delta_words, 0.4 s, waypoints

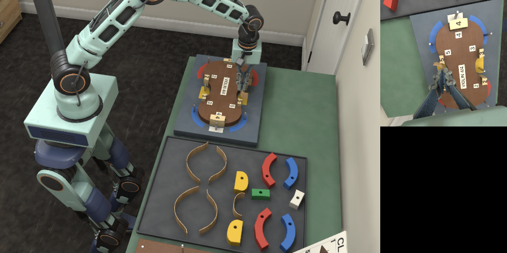R 188 1029 1115, -1 100 0, -99 -1 10, 1. Base. Camera 1150, 0 75 66, 100 0 0

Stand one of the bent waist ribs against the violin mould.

R right 1 down 7 away 8 tipaway 0 close 1 B500500500
